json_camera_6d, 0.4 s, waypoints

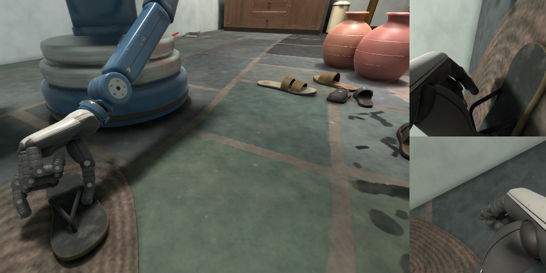R -582 -31 446, 63 75 -20, -77 56 -31, 136, tips 21 -16 175, 30 149 177, 6 149 178, -18 150 173, -40 147 146. L -309 137 447, 18 97 -16, 85 -7 53, 56, tips 24 -13 177, 22 -120 178, 9 -62 105, -14 -57 94, -30 -56 84. Camera 398, -1 -86 -52
{"right": {"position": [-0.582, -0.031, 0.446], "rotation": [0.124, -0.345, -0.930, -0.767, 0.561, -0.310], "gripper": 0.136, "thumb": [0.021, -0.016, 0.175], "index": [0.030, 0.149, 0.177], "middle": [0.006, 0.149, 0.178], "ring": [-0.018, 0.150, 0.173], "little": [-0.040, 0.147, 0.146]}, "left": {"position": [-0.309, 0.137, 0.447], "rotation": [-0.499, 0.228, 0.836, 0.848, -0.074, 0.526], "gripper": 0.056, "thumb": [0.024, -0.013, 0.177], "index": [0.022, -0.120, 0.178], "middle": [0.009, -0.062, 0.105], "ring": [-0.014, -0.057, 0.094], "little": [-0.030, -0.056, 0.084]}}

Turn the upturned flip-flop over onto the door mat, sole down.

{"right": {"position": [-0.582, -0.032, 0.446], "rotation": [0.125, -0.346, -0.930, -0.768, 0.560, -0.311], "gripper": 0.136, "thumb": [0.021, -0.015, 0.175], "index": [0.030, 0.148, 0.177], "middle": [0.006, 0.149, 0.178], "ring": [-0.018, 0.150, 0.173], "little": [-0.040, 0.147, 0.146]}, "left": {"position": [-0.309, 0.092, 0.443], "rotation": [-0.507, 0.228, 0.831, 0.844, -0.065, 0.533], "gripper": 0.058, "thumb": [0.022, -0.012, 0.177], "index": [0.022, -0.120, 0.178], "middle": [0.009, -0.062, 0.105], "ring": [-0.014, -0.057, 0.093], "little": [-0.030, -0.055, 0.084]}}
